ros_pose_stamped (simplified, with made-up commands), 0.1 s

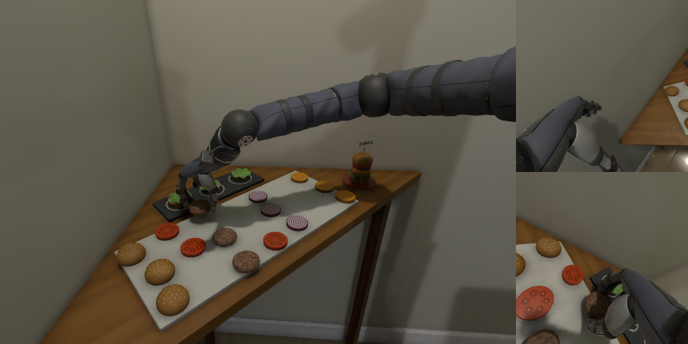R 657 -199 53, 1 0 -100, 100 4 1, 48, tips 15 13 125, 24 76 125, 6 76 125, -10 41 62, -21 40 55. L 586 228 326, 0 0 -100, -100 0 0, 96, tips 15 12 123, 21 -106 124, 4 -106 125, -13 -107 122, -28 -104 102. Camera 292 272 443, 36 -80 -47, -91 -40 -1
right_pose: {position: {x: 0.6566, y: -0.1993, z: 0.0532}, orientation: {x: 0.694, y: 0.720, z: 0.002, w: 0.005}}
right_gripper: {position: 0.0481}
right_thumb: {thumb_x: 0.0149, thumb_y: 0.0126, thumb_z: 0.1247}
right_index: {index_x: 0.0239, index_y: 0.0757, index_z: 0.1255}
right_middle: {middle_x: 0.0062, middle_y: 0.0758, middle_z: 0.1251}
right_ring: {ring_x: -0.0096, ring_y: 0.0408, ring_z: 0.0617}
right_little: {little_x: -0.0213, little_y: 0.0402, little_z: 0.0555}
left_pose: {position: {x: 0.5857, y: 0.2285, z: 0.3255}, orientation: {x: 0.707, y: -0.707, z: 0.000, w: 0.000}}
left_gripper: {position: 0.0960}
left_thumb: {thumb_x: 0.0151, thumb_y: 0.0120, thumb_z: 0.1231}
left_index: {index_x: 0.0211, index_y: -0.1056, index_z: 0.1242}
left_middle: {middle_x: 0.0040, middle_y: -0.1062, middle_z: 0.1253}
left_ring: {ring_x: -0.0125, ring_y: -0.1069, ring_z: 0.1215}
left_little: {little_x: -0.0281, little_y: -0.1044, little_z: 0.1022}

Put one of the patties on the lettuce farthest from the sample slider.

right_pose: {position: {x: 0.6972, y: -0.2150, z: 0.0630}, orientation: {x: 0.694, y: 0.720, z: 0.003, w: 0.005}}
right_gripper: {position: 0.0331}
right_thumb: {thumb_x: 0.0152, thumb_y: 0.0163, thumb_z: 0.1248}
right_index: {index_x: 0.0235, index_y: 0.0730, index_z: 0.1247}
right_middle: {middle_x: 0.0062, middle_y: 0.0740, middle_z: 0.1246}
right_ring: {ring_x: -0.0097, ring_y: 0.0409, ring_z: 0.0618}
right_little: {little_x: -0.0210, little_y: 0.0403, little_z: 0.0554}
left_pose: {position: {x: 0.5862, y: 0.2286, z: 0.3252}, orientation: {x: 0.707, y: -0.707, z: 0.000, w: 0.000}}
